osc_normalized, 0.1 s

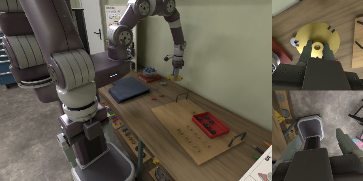R 377 -170 235, 0 0 -100, 0 -100 0, 94. L 162 612 127, 0 0 -100, 71 -70 0, 31. Base. Camera 627 -252 555, -61 60 -51, 70 72 1

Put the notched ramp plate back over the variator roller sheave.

[0.000, 0.000, 0.000, 0.000, 0.000, 0.000, -1.00, -0.135, 0.016, 0.039, 0.000, 0.000, 0.000, 0.56, 0.000, 0.000, 0.000]
